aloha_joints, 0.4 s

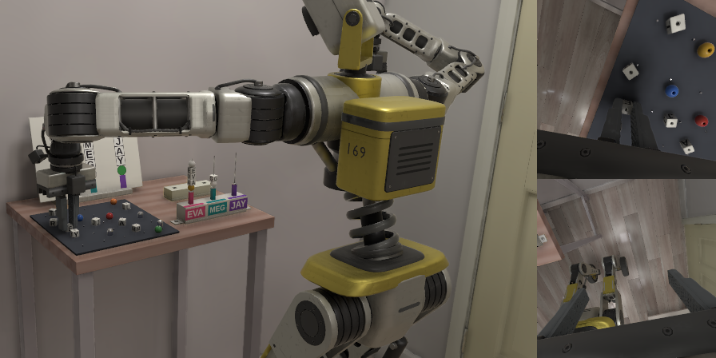R joints 110 72 -71 128 -59 115 -116, 278 -275 271, 0 0 -100, 0 -100 0, 110. L joints 91 73 -107 93 89 -74 32, 426 424 17, 0 0 -100, 21 -98 0, 13. Torso joints 378. Base. Camera -796 860 501, 75 -60 -28, -61 -79 6
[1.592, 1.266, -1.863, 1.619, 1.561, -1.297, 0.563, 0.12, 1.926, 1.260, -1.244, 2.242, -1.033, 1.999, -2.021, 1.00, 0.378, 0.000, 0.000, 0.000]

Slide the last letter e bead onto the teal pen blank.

[1.680, 1.275, -1.838, 1.709, 1.576, -1.402, 0.639, 0.00, 1.926, 1.261, -1.244, 2.241, -1.033, 1.999, -2.023, 1.00, 0.378, 0.000, 0.000, 0.000]
